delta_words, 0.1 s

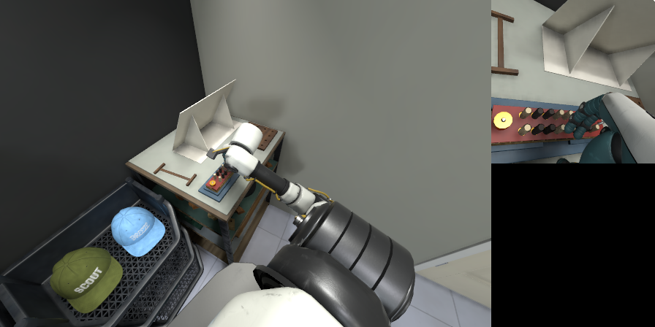R -50 483 452, 3 100 -2, -47 3 88, 32, tips 15 23 124, 24 70 125, 6 70 125, -10 40 66, -21 39 60. Base. Head -46 45. Camera 603, 1 72 69, 100 -1 0

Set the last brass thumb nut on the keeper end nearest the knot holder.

R right 14 down 3 away 11 cw 10t500500500i500500500m500500500r500500500l500500500 B500500500
